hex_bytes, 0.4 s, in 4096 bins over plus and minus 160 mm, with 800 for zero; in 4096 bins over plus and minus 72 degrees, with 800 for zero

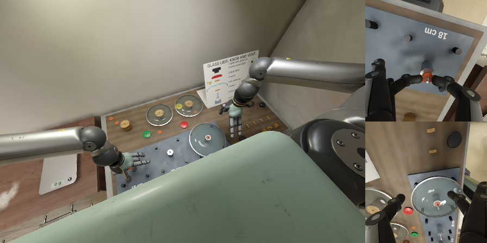R 237 575 350, -8 100 -2, 30 0 -95, 90, tips 0 -54 145, 23 101 130, 0 53 147, -23 103 129. L -264 650 115, -1 100 0, -85 -1 -53, 16, tips 0 20 129, 23 -88 141, 0 -14 130, -23 -78 145. Base. Camera 733, 0 86 51, 100 0 0

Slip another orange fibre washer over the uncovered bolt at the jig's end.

8008008008008008004908008008008008008008008008008008008007FC7FE882800800800FE0800800800800800800800800800800800800800800800
